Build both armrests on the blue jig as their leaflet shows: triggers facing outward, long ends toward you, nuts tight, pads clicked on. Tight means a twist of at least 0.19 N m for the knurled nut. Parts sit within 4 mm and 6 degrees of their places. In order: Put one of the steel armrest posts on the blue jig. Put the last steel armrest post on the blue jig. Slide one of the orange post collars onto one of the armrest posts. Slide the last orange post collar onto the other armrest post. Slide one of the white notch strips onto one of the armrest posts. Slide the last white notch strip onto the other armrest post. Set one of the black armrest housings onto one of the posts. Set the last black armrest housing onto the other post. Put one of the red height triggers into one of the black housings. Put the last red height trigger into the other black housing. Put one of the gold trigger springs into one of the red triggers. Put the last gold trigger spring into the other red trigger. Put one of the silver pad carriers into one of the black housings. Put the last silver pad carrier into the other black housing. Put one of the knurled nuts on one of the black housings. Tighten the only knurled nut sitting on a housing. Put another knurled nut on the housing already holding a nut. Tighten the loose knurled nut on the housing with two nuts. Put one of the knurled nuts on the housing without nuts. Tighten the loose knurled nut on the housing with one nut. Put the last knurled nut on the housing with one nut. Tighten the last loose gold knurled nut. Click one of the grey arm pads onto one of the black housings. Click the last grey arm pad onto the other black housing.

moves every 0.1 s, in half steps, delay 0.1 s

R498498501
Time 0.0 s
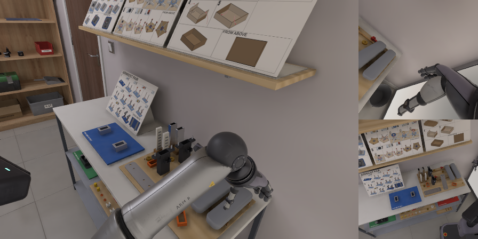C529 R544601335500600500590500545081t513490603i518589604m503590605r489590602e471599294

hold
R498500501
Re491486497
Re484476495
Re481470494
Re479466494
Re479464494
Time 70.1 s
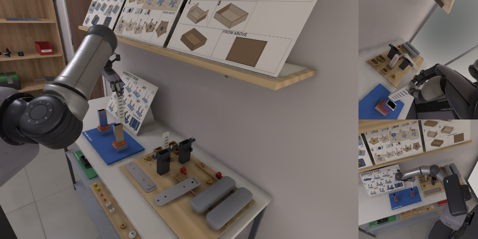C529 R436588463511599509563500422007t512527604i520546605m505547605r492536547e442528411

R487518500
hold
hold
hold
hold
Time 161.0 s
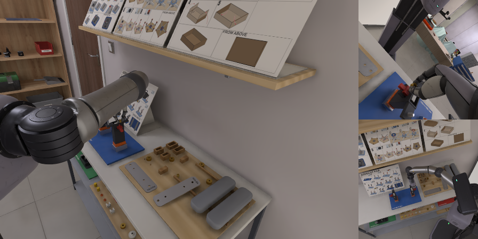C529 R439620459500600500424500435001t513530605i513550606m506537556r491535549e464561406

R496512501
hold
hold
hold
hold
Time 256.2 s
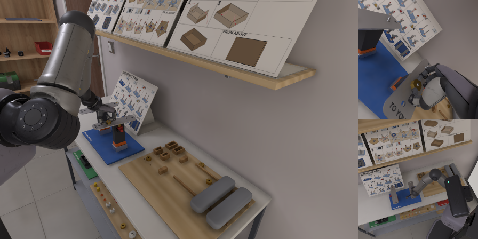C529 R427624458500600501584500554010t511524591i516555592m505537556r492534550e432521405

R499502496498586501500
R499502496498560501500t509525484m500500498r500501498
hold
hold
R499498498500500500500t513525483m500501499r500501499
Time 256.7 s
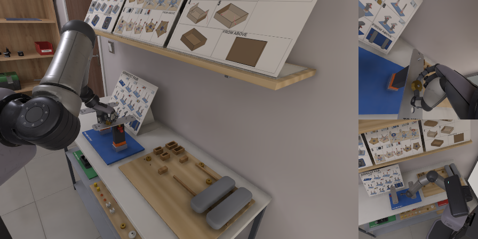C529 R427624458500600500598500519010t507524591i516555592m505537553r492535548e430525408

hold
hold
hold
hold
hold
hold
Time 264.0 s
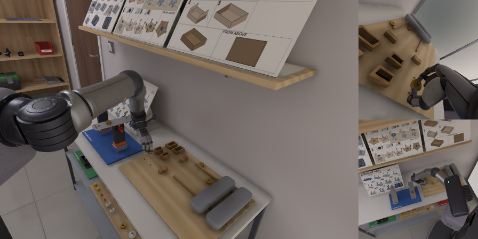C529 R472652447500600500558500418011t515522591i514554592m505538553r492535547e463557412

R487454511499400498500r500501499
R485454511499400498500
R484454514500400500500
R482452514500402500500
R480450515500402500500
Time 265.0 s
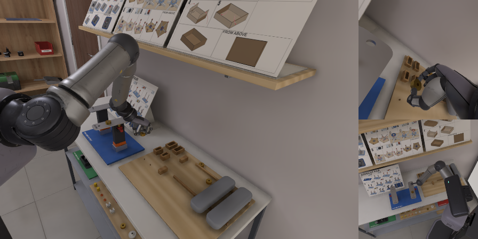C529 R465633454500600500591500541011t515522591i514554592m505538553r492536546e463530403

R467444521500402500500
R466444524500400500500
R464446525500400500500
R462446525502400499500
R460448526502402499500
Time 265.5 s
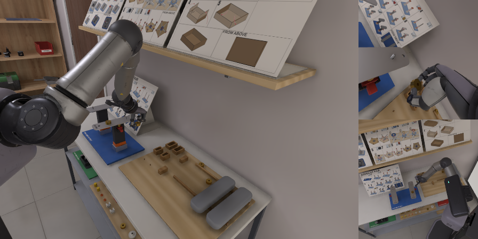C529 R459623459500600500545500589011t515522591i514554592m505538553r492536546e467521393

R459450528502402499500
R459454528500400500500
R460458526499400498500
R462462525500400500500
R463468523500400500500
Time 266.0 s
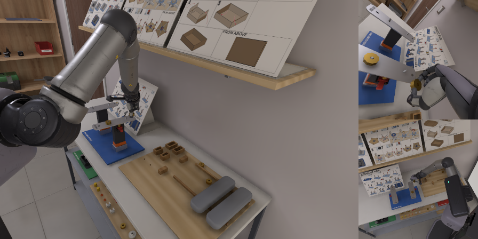C529 R451614465500600501478500598011t515522591i514554592m505538553r492536546e462516392

R467476521500400500500
R468482519500400500500
R472488518498400501500e495542542
R475494514498402501500e494550546
R477500514500402500500e492560553
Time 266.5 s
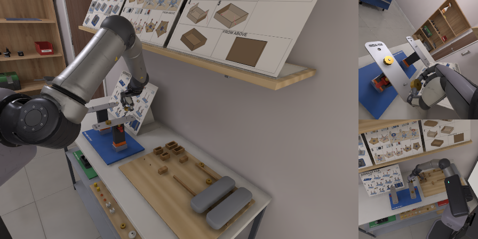C529 R446611469500600500421500562011t515522591i514554592m505538553r492536546e460522398

R480508511500404500500
R485514507500416500500
R489520504500434500500
R492526501500458500500
R496528499
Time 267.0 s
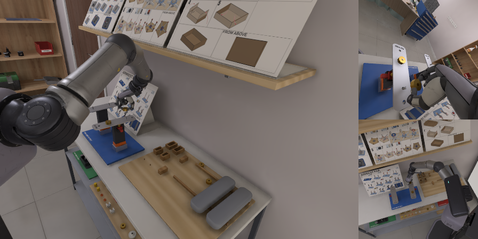C529 R443615471500600500401500511011t515522591i514554592m505538553r492536546e459534407

R497522499500490500500
R497514499
hold
hold
hold
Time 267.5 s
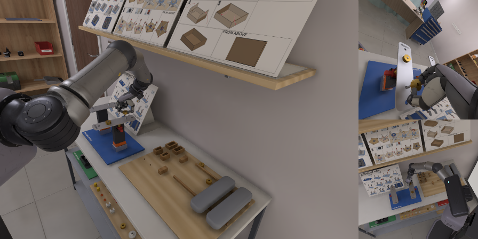C529 R443618471500600500400500509011t515522591i514554592m505538553r492536546e459537409

Rt499504498i502491496
hold
hold
R497500497
R499504496
R499508496
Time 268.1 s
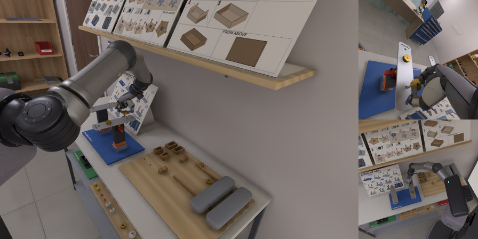C529 R443618471500600500400500509011t514522591i515554592m505538553r492536546e459537409

R501512496
R501512496
R499510496
R499506496
R497504497
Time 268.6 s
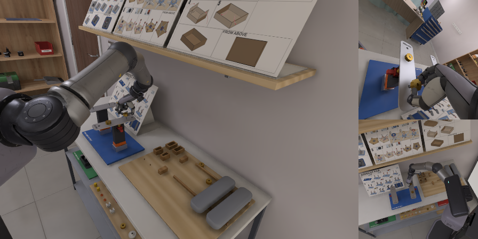C529 R443620471500600500400500509011t514522591i515554592m505538553r492536546e460538409

R497506499
R497506499
R497508499
R497508499
R497510499
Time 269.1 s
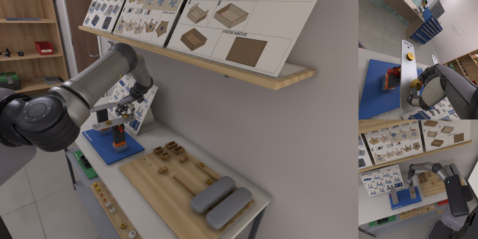C529 R443622471500600500400500509011t514522591i515554592m505538553r492536546e460539409

R499510498
R499508498
R497506499
hold
hold
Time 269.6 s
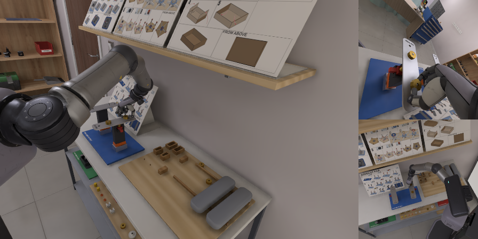C529 R443624471500600500400500509011t514522591i515554592m505538553r492536546e460540410

hold
R499500496499510498500t499505498
R499500496499526498500i501490496
R499500496500564500500t500506497
R499500498500604500500e513436462
R499500498500634500500
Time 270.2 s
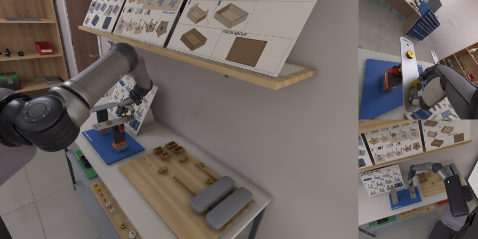C529 R443624471500600501404500528011t513522591i515554592m505538553r492536546e461535406

R501500496500648500500
R503500495498654501500
R502500493498656501500
R502500493498656501500e491480490
R499500492499656498500
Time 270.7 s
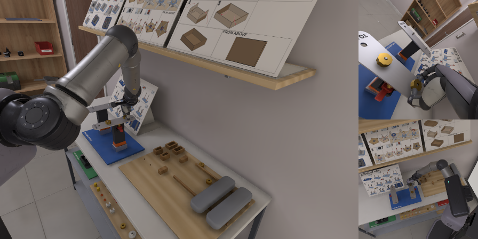C529 R444624471499600500483500598011t513522591i515554592m505538553r492536546e461525400

R499500492499656498500
R499500492499656498500
R497500492500658500500
R496500493500658500500
R494500494500656500500
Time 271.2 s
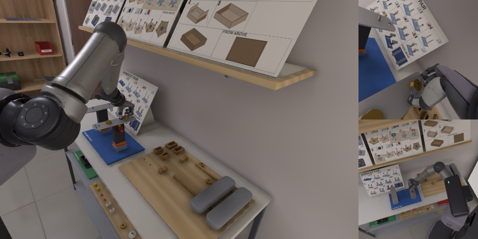C529 R445624470500600501571500570011t514522591i515554592m505538553r492536546e449526407

R492500494500656500500
R492500496498656501500
R491500497498656501500
R491500497499656503500
R491500497501648502500
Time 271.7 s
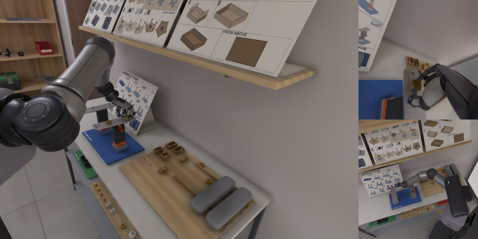C529 R444624470500600500596500471011t513522591i515554592m505538553r492536546e440542416

R493500498500608500500
R495500497
hold
R497500497500508500500
hold
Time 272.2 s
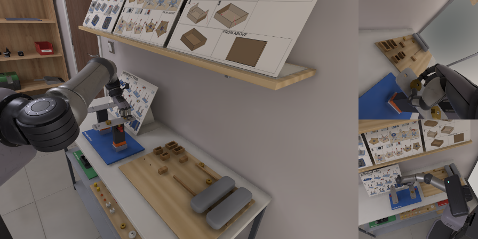C529 R444624470501600500565499424011t514522591i515554592m505538553r492536546e438553419

R497500499
hold
R497500499500498500500t500505498i501493497
R497500499502484499500t500502499i500497499
R498502501503464501500t500499500i500501500
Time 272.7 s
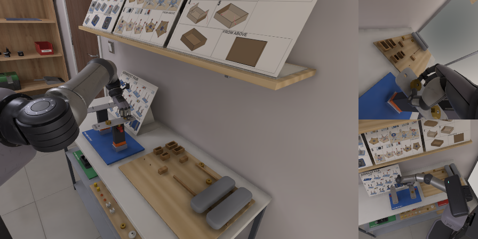C529 R443624470500600499566499425011t514522591i514554592m505538553r492536546e438553419

R498500501503426501500t500497500i500502500
R500500500500390500500t499496500i500503500e511414475
R499498498500364500500t499495500i500504500
R501496497499352498500t499498500i499505500m500499504r500499504
R499496496499348498500m500499506r500498506
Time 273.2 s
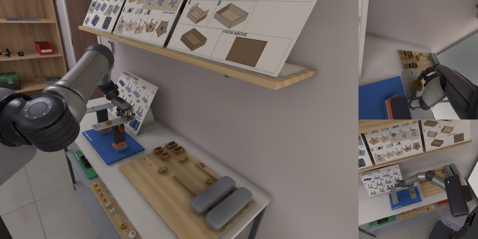C529 R444624470500600501599500485019t513517591i514560592m505537554r492535547e441538414

R499496496500348500500i499501499m500499506r500498507
R496498495498346501500i500500499m500500505
R494500496498346501500m500500504r500500503
R494500496498346501500t501501500
R494500496500346500500
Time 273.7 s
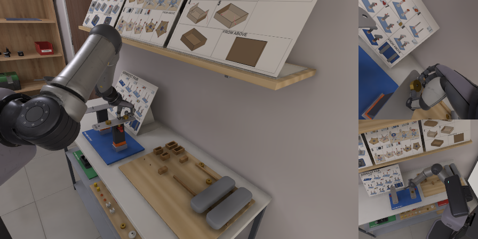C529 R444624471500600500562500578019t513517591i514561591m505536562r492534555e452525405

R495500497500346500500r500500501
R497500497500346500500
R497500497500346500500
R499498498500348500500
R499498498500348500500
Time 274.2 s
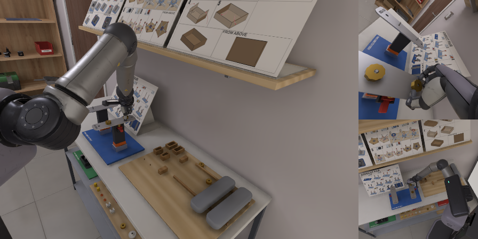C529 R443624471500600500463500593018t514518591i514561591m505536562r492534556e462526400

R501500497499348498500
R501500496499346498500e492574547
R503500495499354498500
R500498494498394501500
R498498494498440501500
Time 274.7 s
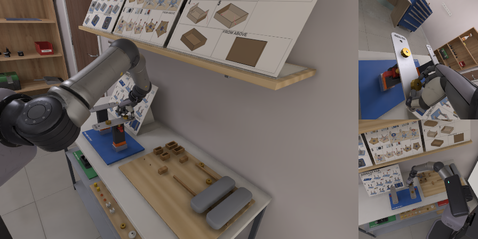C529 R443624471500600501402500520018t514518591i514561591m505536562r492534556e461538408

R498498494498474501500
hold
hold
hold
R497498499500504500500t500504499i500496500
R496498499500506500500i500495500
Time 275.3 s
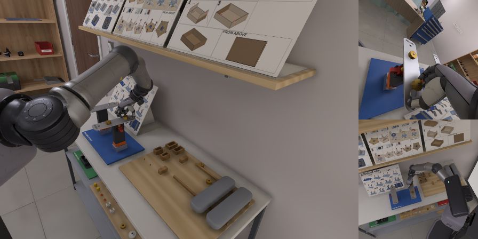C529 R443624471500600500400500509017t514519591i514560591m505536562r492534556e460541410

R497498499500510500500t500504500
R497496499500512500500i500495500
R497498499500516500500t500497500i501497500
R497498499500526500500t500500499i501497499r500500499
R498498501500562500500t500504498i501496498m500500498r500500498
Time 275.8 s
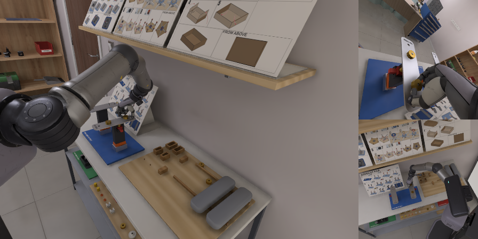C529 R443624471500600500401500516013t514520591i515555592m505536562r492534556e461539409

R500498500500600500500t501508498i501494497m500500497r500500497e510438465
R499496498500628500500t501507498
R501496496500642500500t501508497i501492497m500500497r500500498
R500498494500648500500t501508497m500500497r500500498
R502498493500650500500r500500498
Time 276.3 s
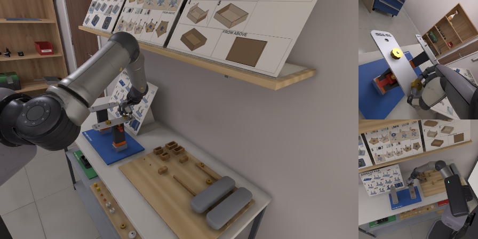C529 R443624471499600500437499577011t514522590i515555592m505536558r492534552e462527401

R502498493499650498500m500500497r500500498
R502498493499648498500e463486508
R500498494499648498500m500500498r500500498
R498498494500650500500m500500498r500501498
R498498494500650500500
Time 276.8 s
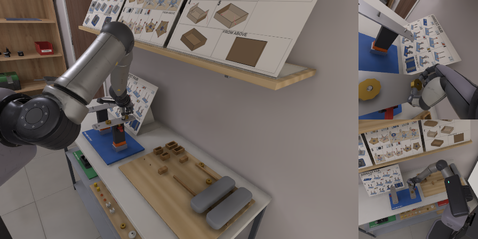C529 R444624471499600500533500595010t514523590i515555592m505536555r492534549e455524403

R496498495500650500500
R494498496500650500500t501508497m500501499r500501499
R492498496498650501500
R491498497498650501500
R491498497498648501500
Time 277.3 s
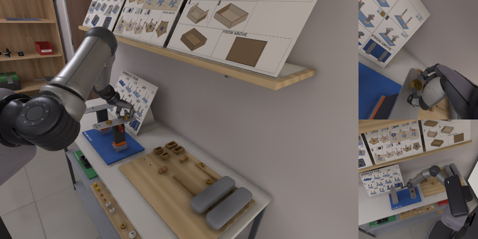C529 R444624470500600501598500521011t514523591i515555592m505537553r492535548e443533412

R491498497500648500500
R491498499500642500500
R493500498501604502500
R495500497499560503500
hold
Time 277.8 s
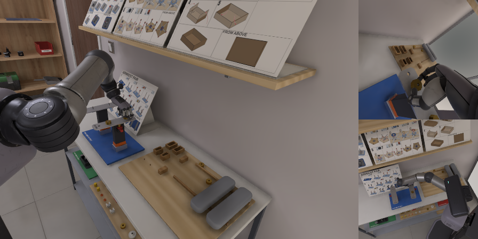C529 R444624470500600500577500436011t514523591i515555592m505537553r492535547e438550418

R495498497500508500500
hold
hold
hold
R497500499500484500500t501506497i501494497r500501499
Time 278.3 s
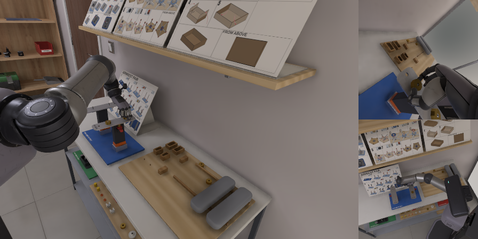C529 R443624470500600500572500431011t515523591i515555592m505537553r492535547e438551418

R497500499500464500500t500502499i500498499r500501500
R499500498500426500500t500499500i500501500r500499500
R501498497502392499500t499497500i500502500r500499501e513416475
R501498497502368499500t499496501i500503500
R501496496500358500500t499495501i500504500
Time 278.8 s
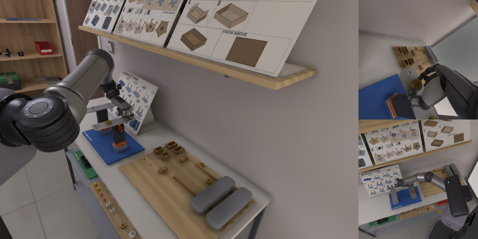C529 R443624470500600500594500466014t515521591i515557592m505537553r492535548e440540415

R499496496499352498500t499497500
R497498497497352499500t500499499m500499502r500500502
R497498497498350501500m500500505r500499504
R495498497498350501500t500501500m500500505r500499505e560452453
R494498496500350500500m500500505r500499505
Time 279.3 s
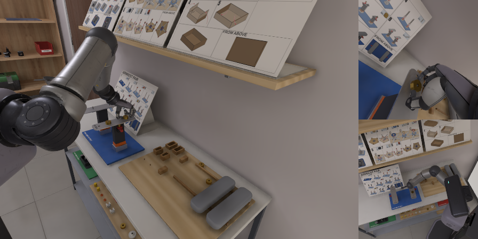C529 R444624471500600500573500569019t514517590i514561592m505537557r492534551e449526406

R494500496500352500500i499500500m500499504
R494500496500352500500m500500504
R497500497500352500500r500500501
R499500498500350500500
R501500497500350500500r500500501e524530509
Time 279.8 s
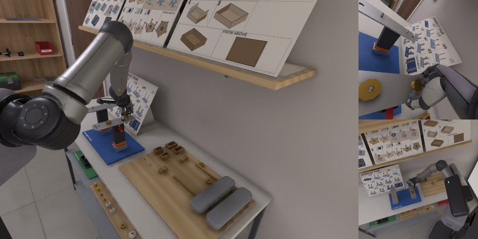C529 R443624471500600500489500599018t514518591i514561592m505537562r492534555e461525400

R501500497499350498500
R501498497499352498500
R499498498500352500500
R501498496498360501500
R500500494498398501500
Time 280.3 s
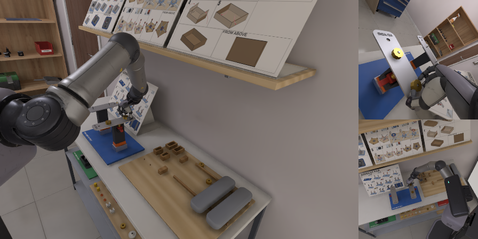C529 R443624471500600501410500543018t514518591i514561592m505537562r492534556e462536407

R500500494497442499500
hold
R497496497500492500500
hold
R497498499
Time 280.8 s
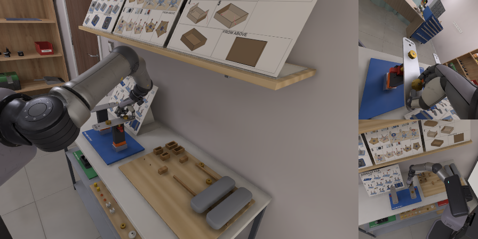C529 R443624471500600500400500509018t514518591i514561592m505537562r492534556e461541409

Rt500504500i500495500
R497498499500502500500t501505500i501495500
R496498499500506500500i501495500
R496496499500508500500t500503500i501494500
R496498499500512500500t499499499i500498499
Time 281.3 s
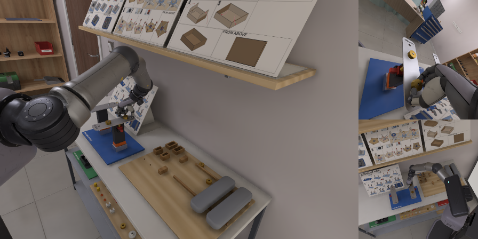C529 R443624471500600500401500511012t515522591i515556592m505537562r492534556e461541409

R497498499500516500500t500502498i501496497m500500499r500500498
R497498499500526500500t500506497i501494496m500500497
R498496501500562500500t501507497i501494497r500500497e505458477
R500496500500600500500t501508497i501492497m500500497
R499496498500628500500m500500497r500500498
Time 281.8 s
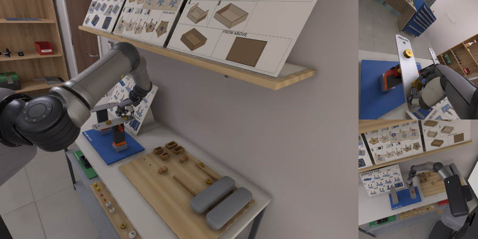C529 R443624471500600500408500539011t514522590i515555591m505537559r492534553e462535406

R501496496500642500500r500500498
R501496496500646500500m500500497r500500498
R503498495500650500500
R502498493499650498500m500500498r500500498e477472493
R502498493499650498500m500500498r500500498
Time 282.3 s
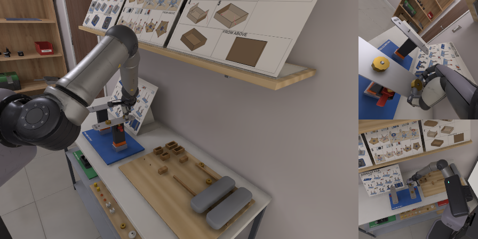C529 R443624471499600500482499598011t514523590i515555592m505537555r492534550e461525400

R501498491499650498500
R500498494499648498500
R498498494499648498500m500501499r500501499
R496498495499650498500
R494498496500650500500
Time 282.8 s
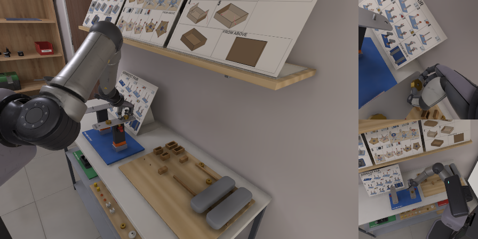C529 R444624471500600501575500566011t514523591i515555592m505538553r492535548e448526406

R492498496500650500500
R491498497498650501500r500501499
R491498497498648501500
R491498499499648503500
R491498499501642502500
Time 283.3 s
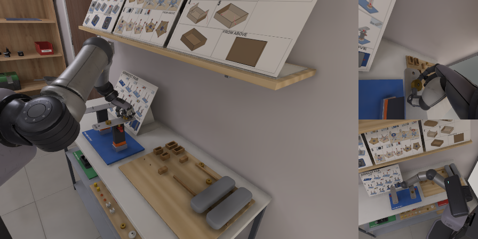C529 R444624470500600500592500461011t514523591i515555592m505538553r492536547e439540415

R493498498501604502500
hold
hold
R497498497500508500500
hold
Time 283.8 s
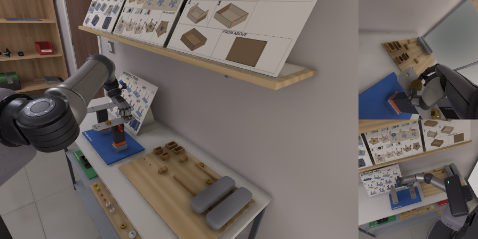C529 R443624470500600500573500431011t515523591i515555592m505538553r492536547e438550418

R497500499
hold
R497500499500498500500t500506498i501493498
R497500499500484500500t500502499i500498499
R497500499500464500500t500499500i500501500
R499498498500428500500t500498500i500502500e503438484
